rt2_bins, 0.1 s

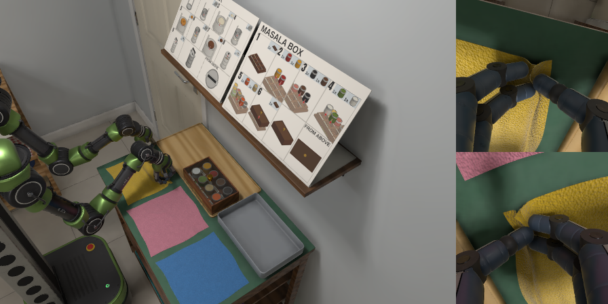R 580 -107 15, 0 0 -100, -99 15 0, 0, tips 0 -7 141, 12 5 143, -12 2 143. L 584 99 15, 0 0 -100, 99 13 0, 0, tips 0 10 141, 12 -12 143, -12 -3 144. Base. Camera 228 -1177 1343, 38 58 -72, 84 -55 0

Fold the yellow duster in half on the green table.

0 128 128 128 128 128 128 255 128 128 128 128 128 128 128 128 128 128 128 128 128 128 128 254 128 127 128 128 129 128 128 128 128 128 128 128
